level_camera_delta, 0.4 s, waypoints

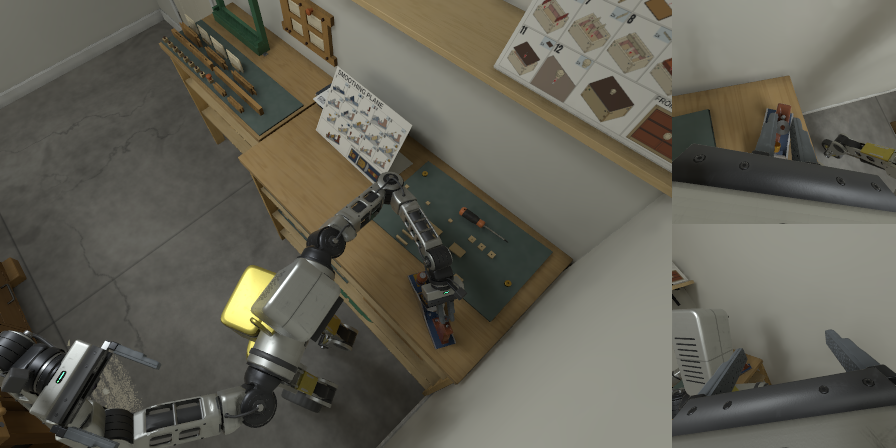R -368 638 31, 92 24 -31, -30 -7 -95, 110. L 250 1172 285, 17 77 -62, -97 0 -26, 19. Base. Camera 1321, -6 88 46, 100 7 0

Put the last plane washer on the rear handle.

L504501484500500500497 B500500500
